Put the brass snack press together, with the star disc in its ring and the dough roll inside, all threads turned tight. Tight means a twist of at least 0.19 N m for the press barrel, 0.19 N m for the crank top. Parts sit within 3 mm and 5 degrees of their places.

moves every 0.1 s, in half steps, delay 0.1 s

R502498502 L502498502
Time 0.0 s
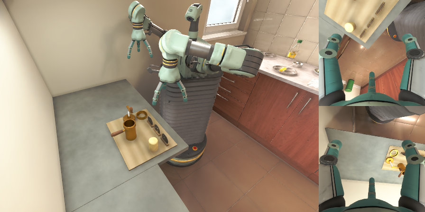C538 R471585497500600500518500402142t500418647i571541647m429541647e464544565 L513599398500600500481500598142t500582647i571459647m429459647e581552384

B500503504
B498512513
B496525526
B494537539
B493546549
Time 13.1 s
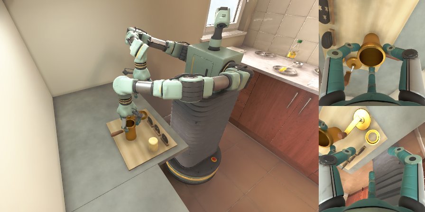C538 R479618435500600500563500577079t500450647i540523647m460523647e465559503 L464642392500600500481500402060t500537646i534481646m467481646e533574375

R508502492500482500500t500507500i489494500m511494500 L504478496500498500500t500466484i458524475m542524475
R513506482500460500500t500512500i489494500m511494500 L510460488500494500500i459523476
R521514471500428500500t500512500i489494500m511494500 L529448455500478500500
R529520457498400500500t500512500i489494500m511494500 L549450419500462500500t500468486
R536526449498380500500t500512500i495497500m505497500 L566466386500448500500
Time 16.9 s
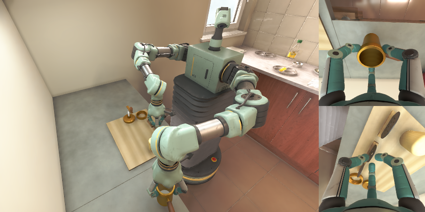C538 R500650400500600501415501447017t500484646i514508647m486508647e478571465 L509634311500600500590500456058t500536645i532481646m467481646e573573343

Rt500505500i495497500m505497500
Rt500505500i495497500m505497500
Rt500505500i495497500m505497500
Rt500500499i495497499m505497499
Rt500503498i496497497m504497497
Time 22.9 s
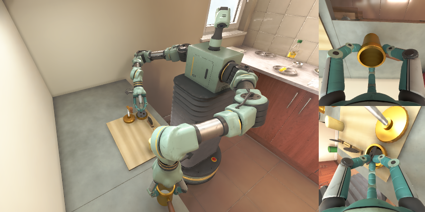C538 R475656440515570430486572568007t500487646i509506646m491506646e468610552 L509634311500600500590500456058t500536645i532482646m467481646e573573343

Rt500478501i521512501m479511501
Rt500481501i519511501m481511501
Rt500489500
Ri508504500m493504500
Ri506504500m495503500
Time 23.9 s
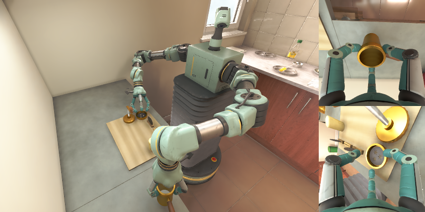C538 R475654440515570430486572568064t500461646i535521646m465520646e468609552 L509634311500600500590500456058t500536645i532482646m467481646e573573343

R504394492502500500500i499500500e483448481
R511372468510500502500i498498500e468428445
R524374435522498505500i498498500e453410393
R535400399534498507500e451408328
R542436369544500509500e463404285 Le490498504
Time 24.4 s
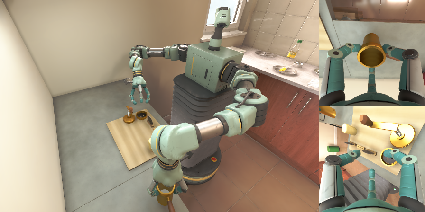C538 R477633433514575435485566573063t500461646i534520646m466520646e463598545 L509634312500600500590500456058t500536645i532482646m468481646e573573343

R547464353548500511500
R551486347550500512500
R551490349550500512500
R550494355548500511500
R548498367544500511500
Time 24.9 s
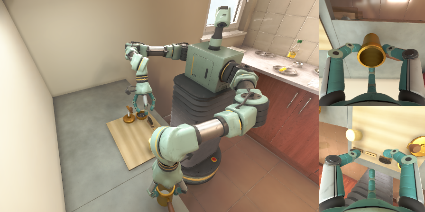C538 R486628402508594466481535592063t500461646i534520646m466520646e462578496 L509635311500600500590500456058t500536645i532482646m468481646e573572343

R542506383538498509500
R535514397532498509500
R529522409528500507500
R524542425524500507500
R520560443518500505500 Li460523476m540526474
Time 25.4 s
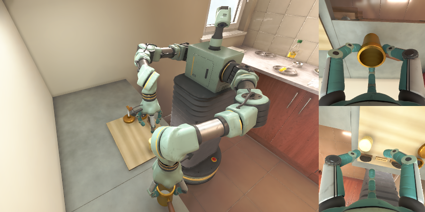C538 R494631379502600493478507597063t500461646i534520646m466520646e485570456 L509634311500600500590500456058t500536645i532482646m468481646e573572343

R513562466510500504500
R506550486
R500526500
hold
R500500506
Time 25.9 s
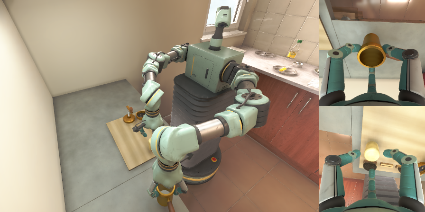C538 R496642372500600500478500598063t500461646i534520646m466520646e498577444 L509634311500600500590500456058t500536645i532481646m467481646e573572343

R502498504500500500500
hold
hold
hold
R502498506
hold
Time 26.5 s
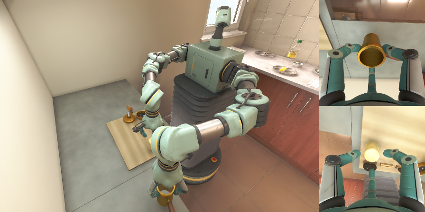C538 R496642372500600500478500598063t500461646i534520646m466520646e498577443 L509634311500600500590500456058t500536645i532481646m467481646e573572343

hold
hold
hold
R502496508
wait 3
R502498506
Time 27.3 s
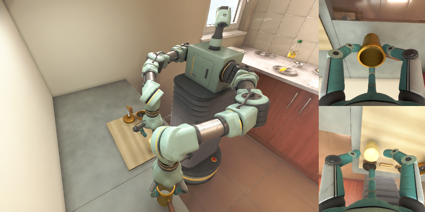C538 R496642373500600500478500598063t500461646i534520646m466520646e497577444 L509634311500600500590500456058t500536645i532481646m467481646e573572343

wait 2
R502516502t500499500
R504536498
R504548498
R504542502
R502526504
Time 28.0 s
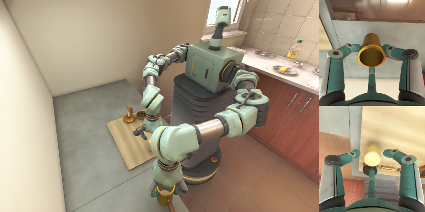C538 R496649372500600500478500598063t500460646i534520646m466520646e498582443 L509634311500600500590500456058t500536645i532481646m467481646e573572343

hold
hold
hold
R502498506t500504500i497498500m503498500
Rt500512500i490494500m510494500
Ri490494500
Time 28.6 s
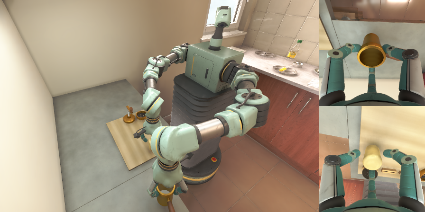C538 R496651372500600500478500598059t500463646i532519646m467519646e498583443 L509634311500600500590500456058t500536645i532481646m467481646e573572343

R500498504i494496500
Rt500503499i495497499m505497499
R502494504t500504499i495497499m505497499
R502478506
R502456510i496498499m504498499 Li461525476m540525474
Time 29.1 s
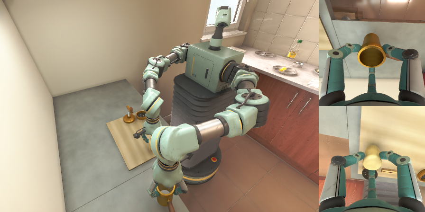C538 R496651372500600500478500598038t500473646i523513646m476514646e498583443 L509634311500600500590500456058t500536645i532481646m467481646e573572343

R495422524t500503500i496498499m504498499
R489400544
R478402577t500503499i496498499m504498499
R469422607t500504499i496498499
R462452631m504498499e405462611
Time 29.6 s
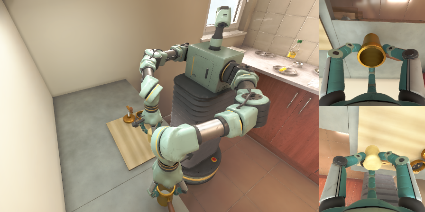C538 R494636378500600500478500598035t500475646i522512646m477513646e492572449 L509634311500600500590500456058t500536646i533482646m468481645e573572343

R458476641e406484621
R456492645i495498498
R456496645
R458498645i496498499
R458504643i497498499
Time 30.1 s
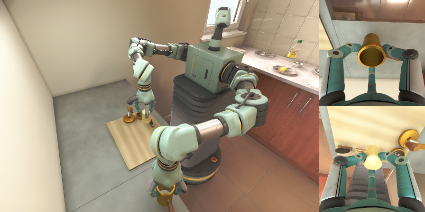C538 R485631406500600499478501598033t500476646i521512646m478513646e472566476 L509634311500600500590500456058t500536646i533482646m468481645e573572343

R460522635m503498499
R464540621t500501499i498499499m502499499
R475556589t500501500
R484558556m502499500
R493550526t500503500i496498499m504498499 Li460523477
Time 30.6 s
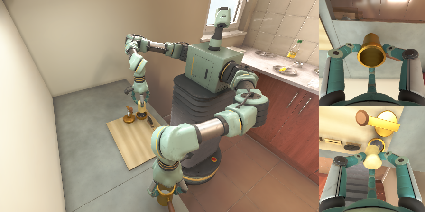C538 R477637433500600499478501598035t500476646i522513646m477513646e462569502 L509634311500600500590500456058t500536646i533482646m468481645e573572343

R498536510t500504499i495497499m505497499
R502518504t500503499i496498499
R502506502m504498499
Ri497498499m503499499
Ri498499499m502499499
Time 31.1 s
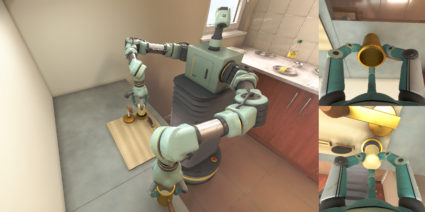C538 R476645436500600500478500598033t500476647i521512647m478512647e461574505 L509634311500600500590500456058t500536646i532482646m468481645e573572343

Rt500501499
hold
Rt500501500
Ri498499500
hold
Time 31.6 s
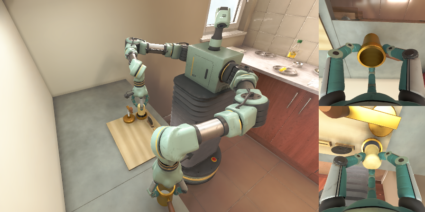C538 R476645436500600500478500598035t500475646i522513647m477513647e461574504 L509634311500600500590500456058t500536646i532482646m468481645e573572343

hold
Rm502499499
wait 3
R500498502
hold
hold
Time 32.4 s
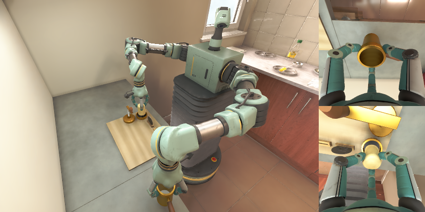C538 R476645436500600500478500598036t500475647i522513647m477513647e461574504 L509634311500600500590500456058t500536646i532482646m468481645e573572343

hold
R502508502
R502518502
R502524504
R500522504
R500514504
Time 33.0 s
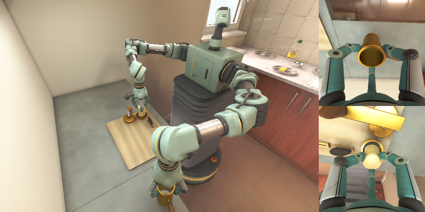C538 R476648436500600500478500598036t500475647i522513647m477513647e461576504 L509634311500600500590500456058t500536646i532482646m468481645e573572343

hold
hold
Rm502499500
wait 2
R502500502t500501499i499499499m502499499
Rt500492500i506504500m495503500
R502498502t500479500i517510500m484509500
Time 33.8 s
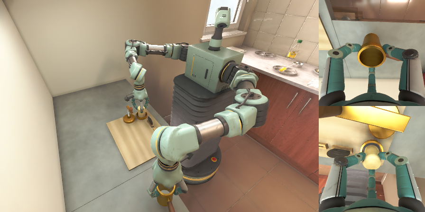C538 R475650436500600500478500598036t500475647i522513647m477513647e460577504 L509634311500600500590500456058t500536646i532482646m468481645e573572343

R500490504t500475500i521512500m480512500
R500472504i517510499m483510499
R500450502m491506499
R500416502500504500500t500497500
R494386500500512500500
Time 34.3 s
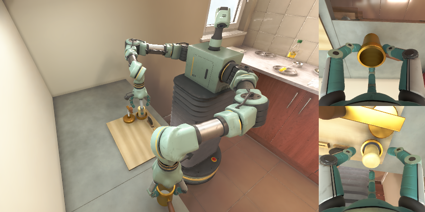C538 R475646436500600500478500598086t500449647i544525647m456526647e461575504 L509634311500600500590500456058t500536646i532482646m468481645e573572343

R478370491500538500500
R458376485500566500500
R441412476500596500500
R429452472500612500500
R431488472500610500500
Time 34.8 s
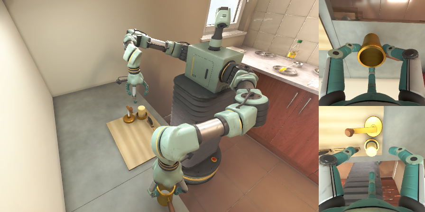C538 R468621433500600500520500598089t500448647i545526647m455527646e464561503 L509634311500600500590500456058t500536646i532482646m468481645e573572343

R439504476500596500500
R456514485500568502500
R474518493500544502500
R488514498
R496508502500508500500
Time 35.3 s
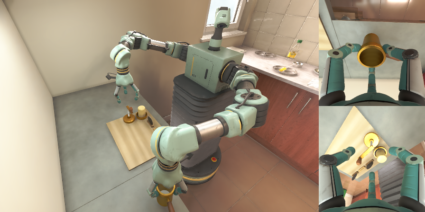C538 R457623428500600500571500571089t500448647i545526647m455527646e464564499 L509634311500600500590500456058t500536646i532482646m468481645e573572343

hold
hold
hold
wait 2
R502510502500508500500
R502530502500516500500
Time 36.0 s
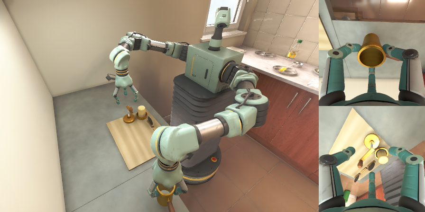C538 R457624428500600500572500570089t500448647i545526647m455527646e464565499 L509634311500600500590500456058t500536646i532482646m468481645e573572343

R502566502500516500500
R500596504
R500620504
R500626504
R502618504
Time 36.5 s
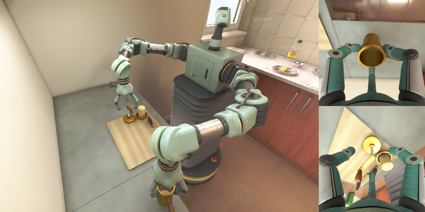C538 R456642428500600500577499564089t500448647i545526647m455527646e461578498 L509634311500600500590500456058t500536646i532482646m468481645e573572343

R502600504
R502574502
R502548502
R502524502
Li461523477m540526474
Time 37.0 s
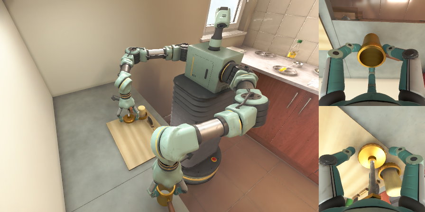C538 R457660428500600500577499564089t500448647i545526647m455527646e461588497 L509634311500600500590500456058t500536646i532482646m468481645e573572343

hold
hold
R502498504t500504500i496498500m504497500 L497492524500498500500
R500500504t500512500i490494500m510494500 L491488548500496500500
Rt500512500i490494500m510494500 L479480585500494500500
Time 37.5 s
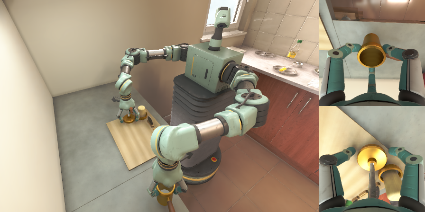C538 R457661428500600500577500564080t500453647i542524647m459524646e461588497 L508634314500600500590500457058t500536646i532482646m467481645e574572343

Rt500504500i495497500m505497500 L470476615500494500500
R502498502t500514496i481489495m518489495 L466472639500492500500
R502494502t500528491i465479486m534480486 L463470649500492500500
R502474502t500536486i457474477m543475477 L463470651500492500500
R500448506500494500500m542476477 L463470651500492500500
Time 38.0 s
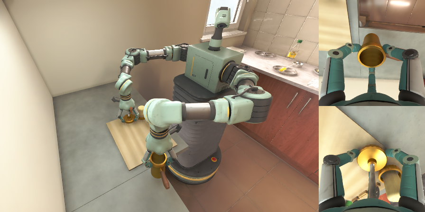C538 R457661428500600500577499564068t500459646i537522646m463521646e461588497 L501629341500600500592500462058t500536646i532482646m468481645e572568344

R491416524498466502500 L463470651500490500500
R483398543498434500500 L463468651500490500500
R470414567498400500500 L463470653502490500500
R466444579500378500500 L461470653502492500500
R461476587500366500500 L461472651502492500500
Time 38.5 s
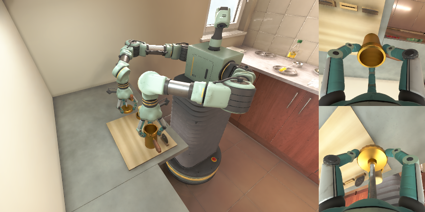C538 R452645437500600500536500593068t500459646i537522646m464521646e460575507 L493623374500600500595500468058t500536646i532482646m468481645e560564352

R459490587500362500500 L461472649500492500500
R459496589500360500500 L463470649500490500500
R459496589500360500500 L463470649500490500500
R461496589500360500500 L465470649500490500500
R461494587500360500500 L463472649500492502500e415520591
